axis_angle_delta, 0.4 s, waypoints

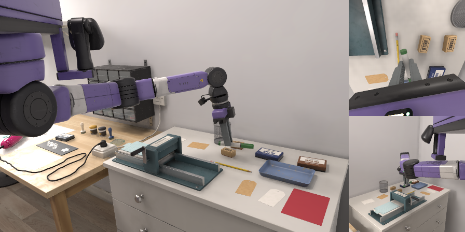R 896 344 96, 17 -7 -98, 53 85 3, 15. Camera 575 -590 512, 12 95 -29, 99 -14 -6

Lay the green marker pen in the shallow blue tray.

position: 11.4 -10.6 -1.3; rotation: 0.74 -0.45 -0.50 8.8; gripper: 0.0
